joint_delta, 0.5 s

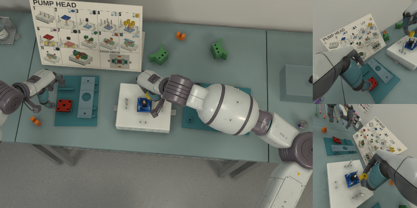R joints 128 32 -78 107 78 -71 32, 719 75 148, -1 0 -100, 70 72 -1, 8, tips 21 37 153, 24 76 154, 9 55 79. L joints -14 99 61 110 100 -60 18, 684 413 160, -5 -20 -98, -97 24 0, 43, tips 21 -15 153, 21 -101 154, 8 -55 93. Torso joints 291. Base. Camera 250 21 1437, 32 2 -95, 8 -100 1

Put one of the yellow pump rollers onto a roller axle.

R496508491509489517505492t501508498i501492498m500500500 L500500500500500500500501t500500500i500500500m500500500 B500500500
